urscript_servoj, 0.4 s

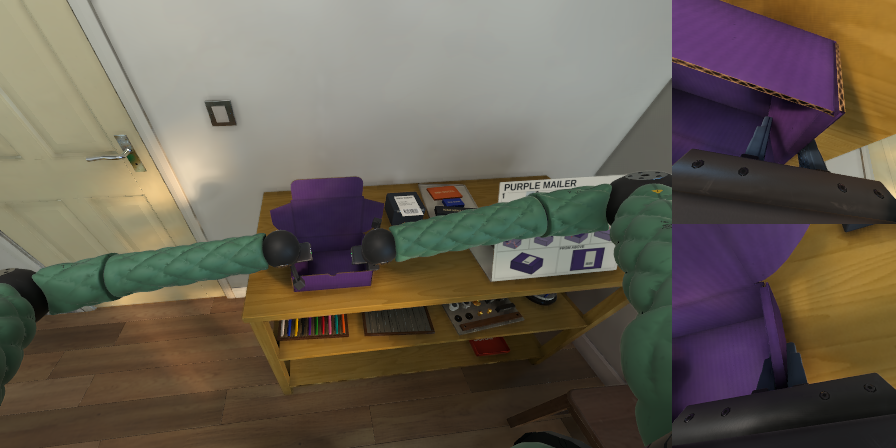R joints 80 49 -110 127 34 -72 94, 654 -170 824, 52 -1 -86, -3 -100 0, 9. L joints 62 40 -87 124 31 -80 88, 668 44 844, 55 -11 -83, 1 99 -12, 33. Torso joints 697. Camera 145 -11 1462, 73 -9 -68, -12 -99 0
servoj([1.4003, 0.8628, -1.9197, 2.2187, 0.5987, -1.2558, 1.6440]) # right
rq_move(234) # right
servoj([1.0824, 0.6942, -1.5183, 2.1646, 0.5334, -1.3948, 1.5388]) # left
rq_move(178) # left
set_torso([0.697])

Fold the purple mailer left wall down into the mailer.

servoj([1.3910, 0.8647, -1.9248, 2.2217, 0.5534, -1.2566, 1.6585]) # right
rq_move(239) # right
servoj([1.1011, 0.6759, -1.5483, 2.1497, 0.5364, -1.4751, 1.5009]) # left
rq_move(210) # left
